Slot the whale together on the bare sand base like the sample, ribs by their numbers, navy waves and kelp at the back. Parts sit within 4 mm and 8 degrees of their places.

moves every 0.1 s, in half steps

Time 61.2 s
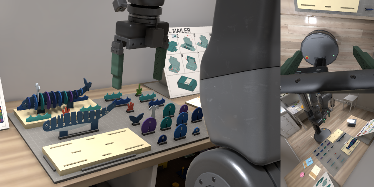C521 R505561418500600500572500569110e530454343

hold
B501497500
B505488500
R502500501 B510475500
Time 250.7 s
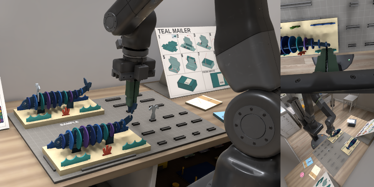C521 R502592463500600500582500557002e532461414

hold
R502500501
R502502501
R502506501
R501508498
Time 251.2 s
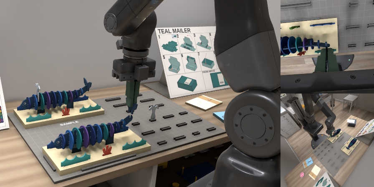C521 R502593463500600500582500557002e532461414

R501510498
R501510498
R502510501
R502510501
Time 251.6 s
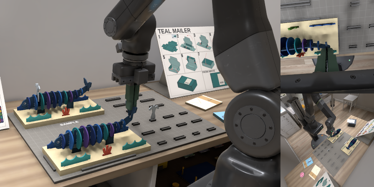C521 R502595463500600500582500557002e530462415

R501510498
R501512498
R501512498
R501514498
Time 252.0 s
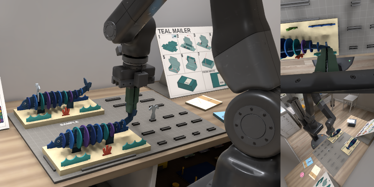C521 R502597463500600500582500557002e529463417

R501512498
R501508498
hold
hold
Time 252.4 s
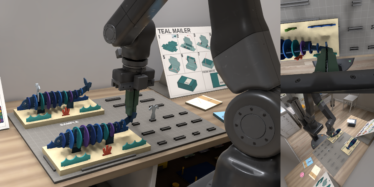C521 R502599463500600500582500557002e528464418

R501502498500498500512
hold
R501500498
hold
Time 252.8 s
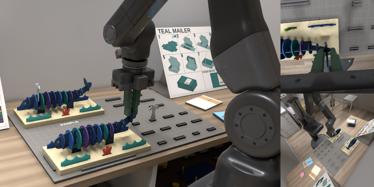C521 R502599463500600500582499557014e528464418

hold
hold
R503498499499502502500
R503482499499508502500
R500462500500516500500
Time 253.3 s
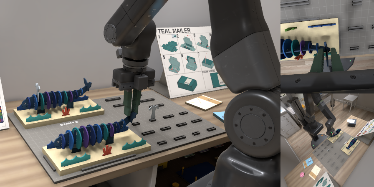C521 R502598463500600500583500555014e529463417

R500446500500526500500
R501442503500534500500
R508448515500538500500
R515458528500538500500
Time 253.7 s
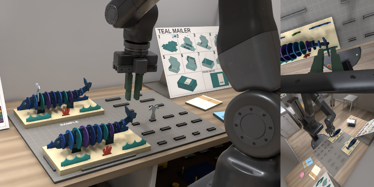C521 R503587464500600500594500535014e536460412

R519470539500538500500
R523482547500538500500
R526494552500538500500
R526500552500536500500
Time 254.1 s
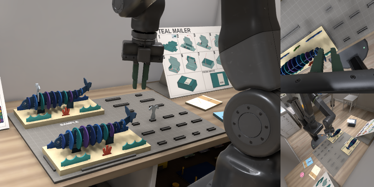C521 R507583474499600500600501507014e538460415

R524504551501536498500
R524506551501538498500
R524508551500538500500
R524512551502538501500
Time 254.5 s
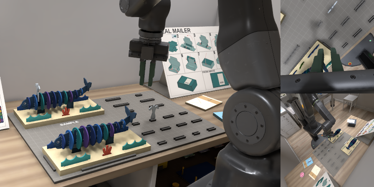C521 R512584485500600499598500479014e538462422

R525514549502538501500
R523518547500538500500
R521522546500538500500
R520528544503538499500
